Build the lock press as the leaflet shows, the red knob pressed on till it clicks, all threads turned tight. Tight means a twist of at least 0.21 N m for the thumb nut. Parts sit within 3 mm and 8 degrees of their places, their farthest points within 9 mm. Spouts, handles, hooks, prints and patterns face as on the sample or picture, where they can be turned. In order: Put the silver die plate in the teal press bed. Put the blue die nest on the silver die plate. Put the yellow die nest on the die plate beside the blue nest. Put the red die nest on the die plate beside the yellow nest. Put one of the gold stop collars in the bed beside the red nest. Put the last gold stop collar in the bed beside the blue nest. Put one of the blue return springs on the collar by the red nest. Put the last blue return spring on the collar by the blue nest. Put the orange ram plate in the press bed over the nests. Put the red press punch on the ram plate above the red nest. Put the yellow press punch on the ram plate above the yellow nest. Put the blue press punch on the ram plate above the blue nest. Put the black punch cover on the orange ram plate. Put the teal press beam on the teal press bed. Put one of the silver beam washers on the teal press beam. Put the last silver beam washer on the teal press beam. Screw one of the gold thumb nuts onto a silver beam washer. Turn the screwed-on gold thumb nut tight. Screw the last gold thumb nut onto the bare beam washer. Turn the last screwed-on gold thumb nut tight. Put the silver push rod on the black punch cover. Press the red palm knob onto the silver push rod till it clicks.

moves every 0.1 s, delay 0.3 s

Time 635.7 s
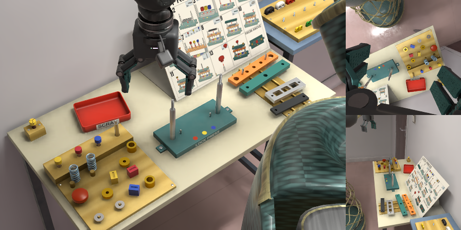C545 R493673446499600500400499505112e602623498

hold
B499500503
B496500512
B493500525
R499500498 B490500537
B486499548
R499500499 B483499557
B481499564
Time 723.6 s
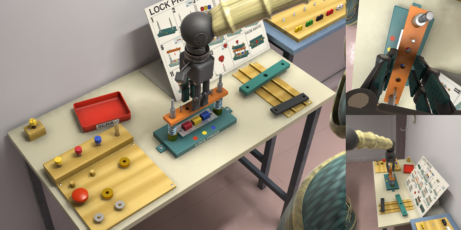C545 R513740511499600501438499579033e626640517

R455505466
R456505466
R456505467
R456506467
R455506468
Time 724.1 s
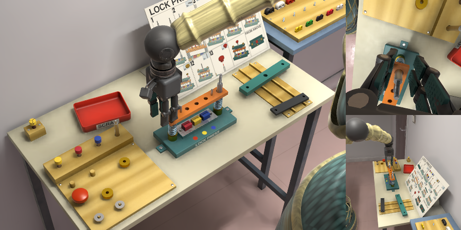C545 R487742491500600501438499579033e599638514

R453505471
R451505476
R448504488
R448504500
R453503513
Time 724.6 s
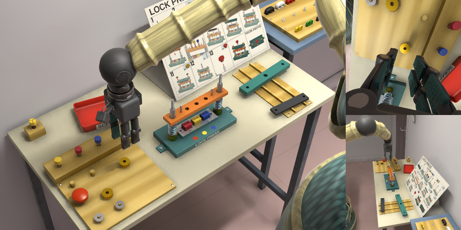C545 R464745477500600501438499579033e571640506

R460504522500499501500
R473510521
R486517514
R494515508
R499509503
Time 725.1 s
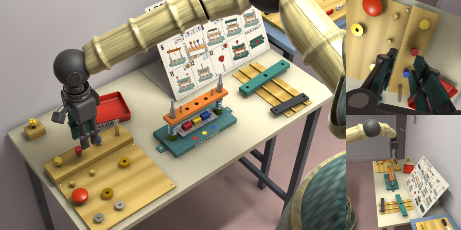C545 R441748482500600500438500578033e553651501

hold
hold
hold
hold
hold
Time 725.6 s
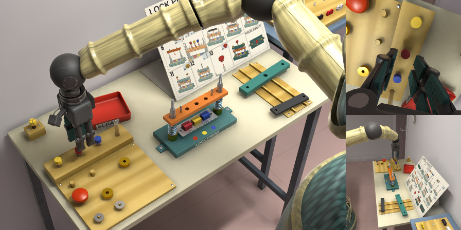C545 R439753484499600500438499578033e552654501

R500503500
R500508500499501500500
R500512500
R500514500
R500512500
R500508500
R500504500
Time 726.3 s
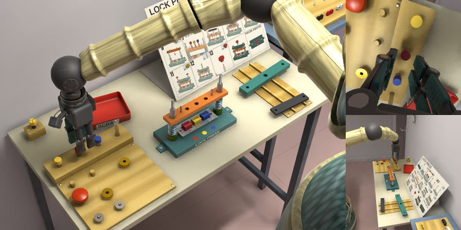C545 R439757484499600499439500579033e551657502

hold
hold
R500499499500500500478
hold
R500500500
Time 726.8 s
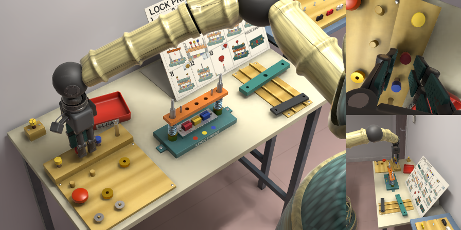C545 R439760484499600499439500579033e551658502

hold
hold
R500500500500500500492
R500497500
R500490500
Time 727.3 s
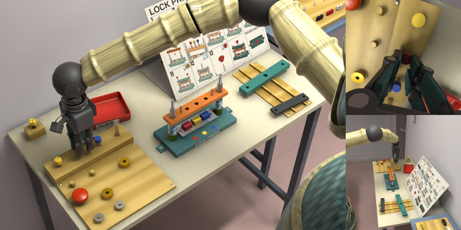C545 R439760484499600499439500579017e551658502

R500482500
R500476499
R503471501
R509465503
R519461507
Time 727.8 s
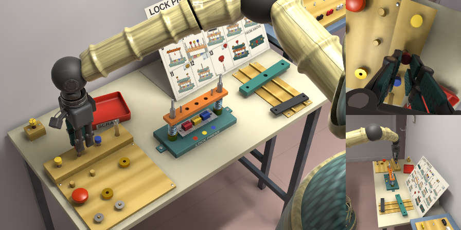C545 R439752484499600499438500579017e552654502

R531463511
R539468514500500499500
R543472515
R544475515
R546477516
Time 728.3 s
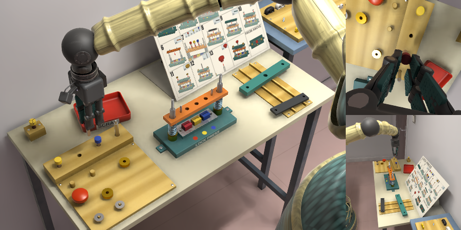C545 R452734489499600500438499579017e567642506

R548480517
R548483517
R548485517
R549487517
R550490517
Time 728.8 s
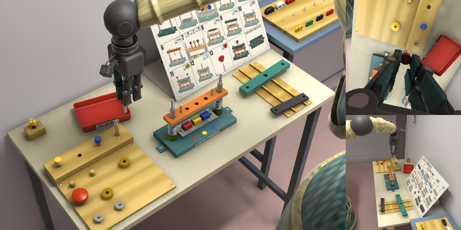C545 R480721499499600500438499579017e594635511

R550492518
R548500517
R542511515
R531523511
R518533506
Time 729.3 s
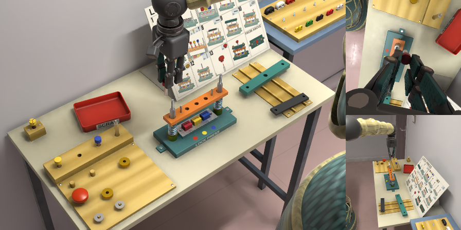C545 R504717507499600500438499579017e622634514

R507531502
R501521500
R500512499
R500506499
R500502500
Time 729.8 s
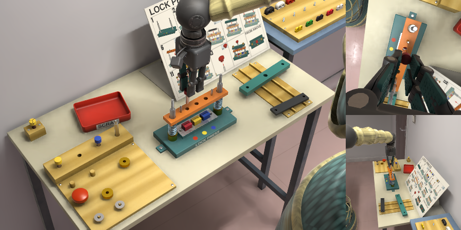C545 R513732511500600500438500579017e629640517

hold
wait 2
R500502500500499501500
R499506501
R500507501
R499508500
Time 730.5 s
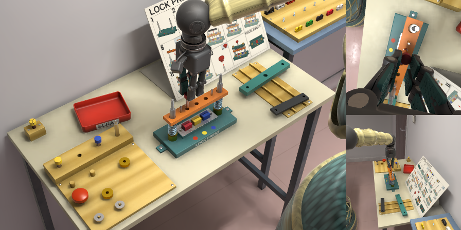C545 R513733511499600500438499578017e629641517

R500513499
R500518499
R500518500
R500513500
R500508499
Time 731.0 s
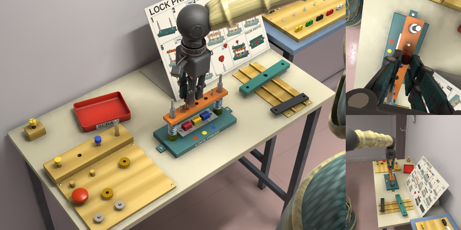C545 R513739511499600500438499578017e628644518

R500505499
hold
hold
R500500500500500500510
hold
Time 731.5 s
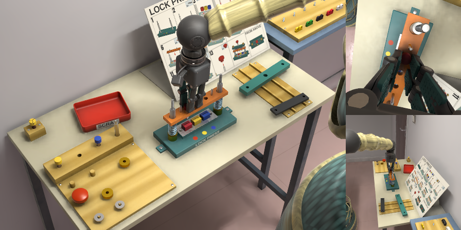C545 R513744511499600500438499578017e627646519

hold
hold
R499498499
R499493499
R499485499
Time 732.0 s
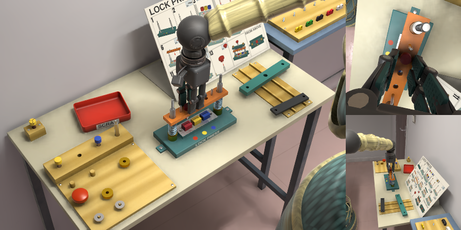C545 R513745511499600500438499578027e627646519

R498471499
R494460497500500500506
R482460492
R469468487
R458483483
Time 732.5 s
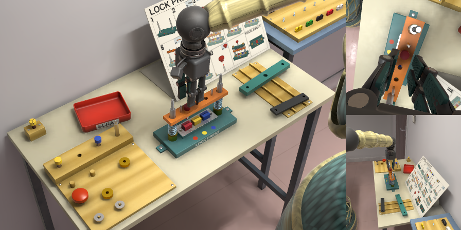C545 R511731510498600500438499578034e628641517

R452496480
R451504479
R451508479
R451511479
R452514480
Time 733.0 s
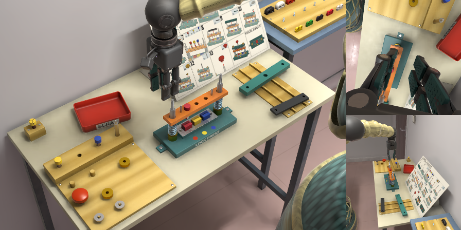C545 R487725500499600500438500578033e606635514

R453517481
R454520481
R455521481
R455522481501500501500
R455522481
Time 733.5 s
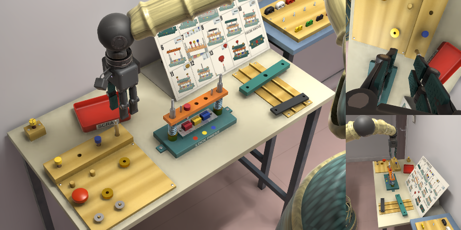C545 R464733490500600499438500578033e578640509

R454522480
R455523481
R457523482
R465519486
R475516490
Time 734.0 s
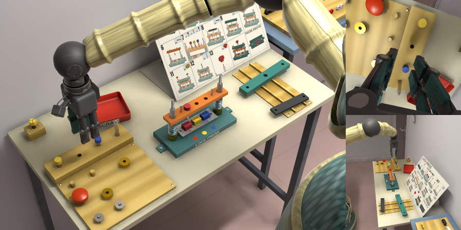C545 R439745479499600500438500578033e552650500

R487511496
R496507499
R500503500
R501501500500500500500
hold
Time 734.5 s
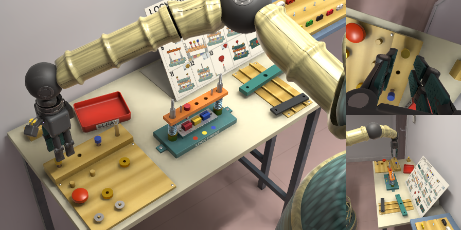C545 R427752475499600500438500578033e541657494

hold
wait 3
R501500501
hold
R500500500
hold
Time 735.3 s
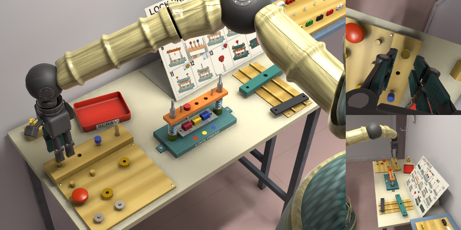C545 R427753475499600500438500578033e541657494

hold
R500503499
R500507499
R500511499
R499513499500501500500
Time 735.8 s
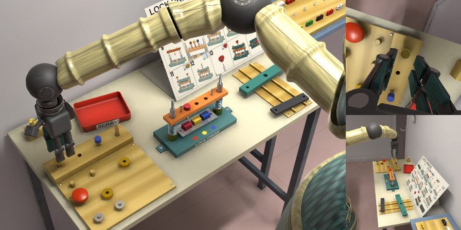C545 R427753475499600500438500578033e541658494

R500512500
R500509500
R500504500
hold
R500500500500500500477
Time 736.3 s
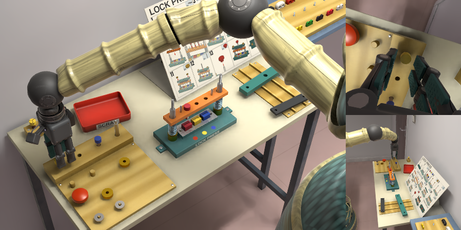C545 R427760474499600500438500579033e539661494

hold
hold
hold
R500498499
R500493499
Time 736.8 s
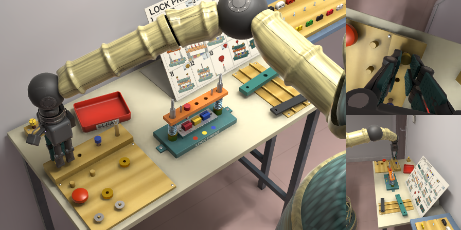C545 R427760475499600500438500579017e539661494

R500486500
R500479500
R502475500
R507470503e510480501
R515468507
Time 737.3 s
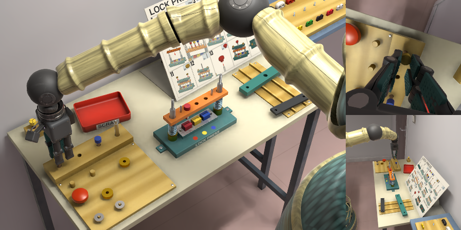C545 R427753474499600500438500579017e540658494

R528471512
R540479517
R545483521
R546483521
R546484520
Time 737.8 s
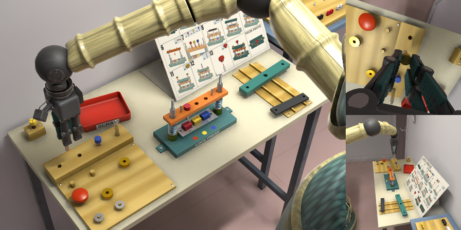C545 R439740479499600500438499579017e553647499

R547484520
R547484521
R547485521
R547487521
R547489521
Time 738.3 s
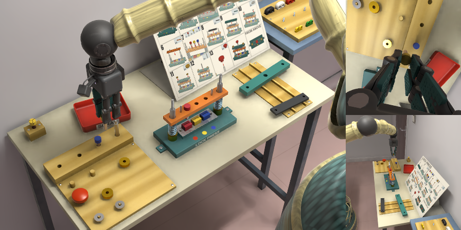C545 R464731491498600500438499579017e579639509

R548491522
R548494522
R548497521
R549499521
R549502521
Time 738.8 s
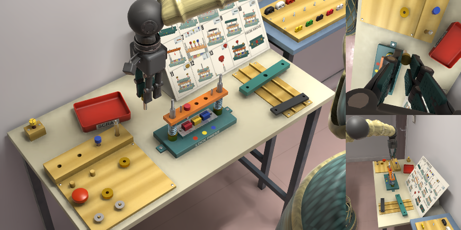C545 R490725503498600500438499579017e607636514

R547505521
R539510518
R529514513
R516514507
R506511502
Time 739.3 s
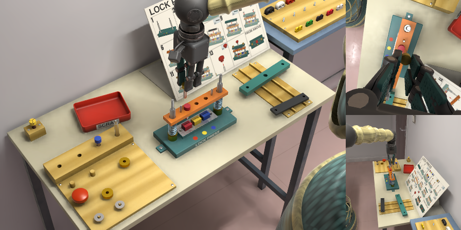C545 R517728515498600500438499579017e633640516

R501508500
R500505500
hold
hold
hold
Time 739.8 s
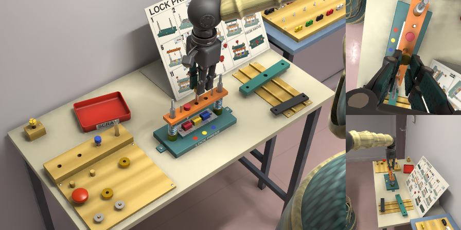C545 R520733516499600500438499579017e636642517

hold
hold
hold
R499499499
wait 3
R499503500500499500500
R499506500
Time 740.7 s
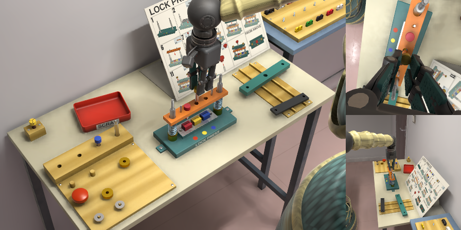C545 R520733516499600500438499579017e636642517

R499508500
R500508499
R500512499
R500517500
R499518500
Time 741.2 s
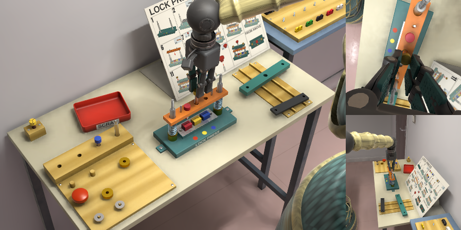C545 R519737516499600500438499578017e635644518

R499514499
R500509499
R500505500
hold
hold
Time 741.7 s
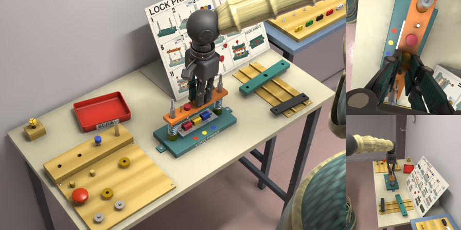C545 R519744516499600500438499578017e634647519

R500500499500500500510
hold
hold
hold
R500499500
R500493500
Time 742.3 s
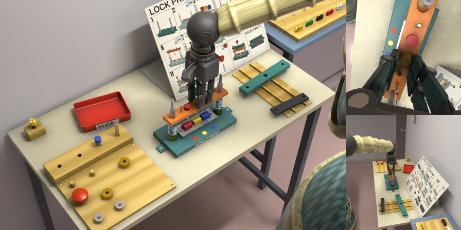C545 R519745516499600500438499578028e634647519

R499485500
R498473499
R495462498500500500505
R487459495
R477465491
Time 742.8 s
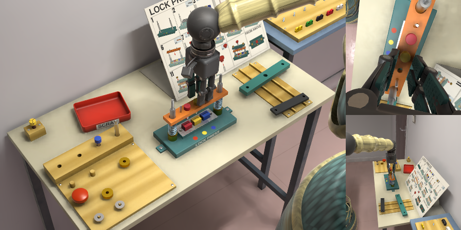C545 R519738516499600500438499578028e635644518

R464480488
R455493486
R452503484
R451509484
R453514484
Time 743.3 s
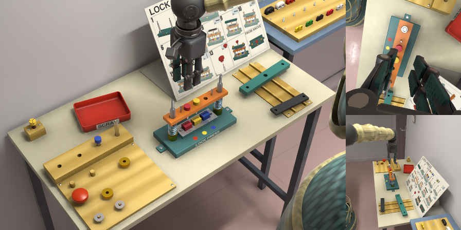C545 R504724511499600500438500578033e622636515

R454518485
R454521485
R455523485
R456523486
R457524486
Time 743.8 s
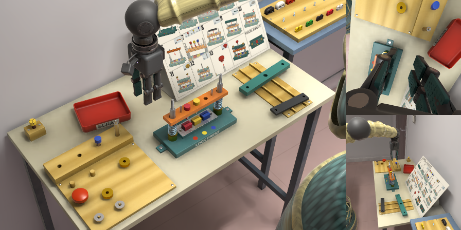C545 R478732502500600500438500578033e593639513

R458526486
R462526488
R474526492
R486524495
R495516499
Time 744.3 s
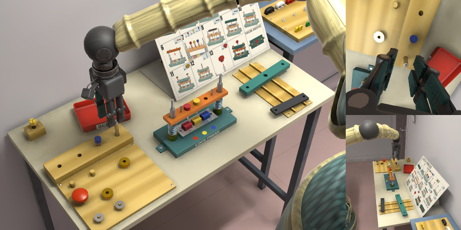C545 R455745495500600499438500578033e569648509

R499508500
R500503500
hold
hold
hold
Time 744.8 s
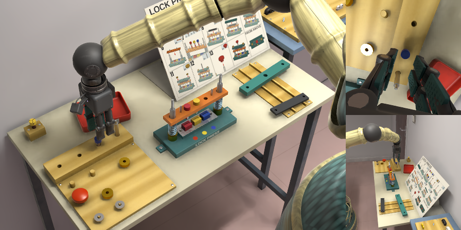C545 R451753493499600500438500578033e564653508

hold
R500503500
R500507500501501500500
R500512500
R500514500
R501512501
R501509500
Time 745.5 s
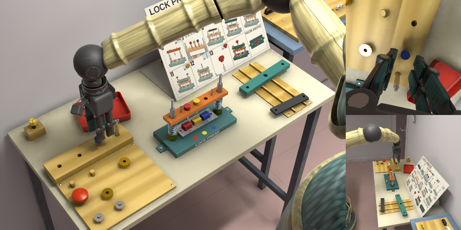C545 R451755494499600500438499579033e563654508

hold
hold
R500500500500500500478
hold
hold
